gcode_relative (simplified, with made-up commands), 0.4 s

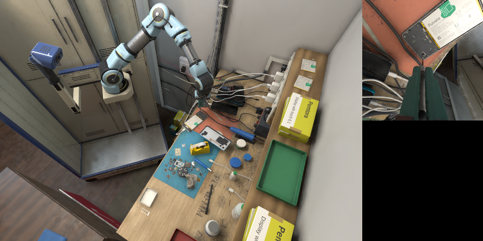R 611 -367 72, 5 19 -98, -97 26 1, 7. Camera 317 -1052 970, 14 56 -82, 96 -28 -3

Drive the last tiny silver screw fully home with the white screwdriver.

G91 G1 X-3.6 Y1.9 Z0.0 A0.2 B-0.2 C-30.1 S0.0
